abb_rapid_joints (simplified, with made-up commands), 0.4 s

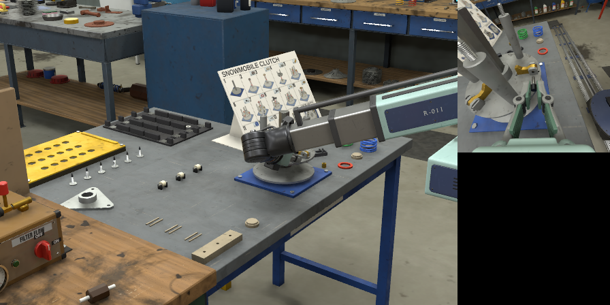R joints -26 73 85 86 -58 -102 -55, 601 63 106, 5 -90 -43, -99 1 -14, 10. Torso joints 701. Base. Camera -333 1516 795, 59 -72 -36, -78 -62 -2
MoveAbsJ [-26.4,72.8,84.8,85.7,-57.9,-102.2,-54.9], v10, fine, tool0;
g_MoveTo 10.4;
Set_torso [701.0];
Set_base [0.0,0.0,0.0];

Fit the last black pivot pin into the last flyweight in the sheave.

MoveAbsJ [-26.1,72.5,85.0,85.9,-58.6,-102.2,-55.5], v10, fine, tool0;
g_MoveTo 0.0;
Set_base [0.0,0.2,0.0];
